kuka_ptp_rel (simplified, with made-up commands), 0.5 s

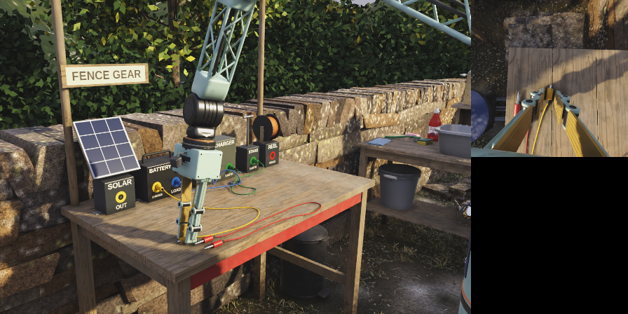R joints -16 57 104 31 18 -97, 777 264 26, 2 17 -99, 99 -12 0, 27. Torso joints 242. Base. Camera -50 941 514, 67 -70 -25, -72 -69 1

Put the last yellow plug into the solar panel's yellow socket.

PTP_REL {A1 0.03, A2 -0.49, A3 -0.01, A4 -0.68, A5 0.42, A6 0.69}
GRIP(0.0)
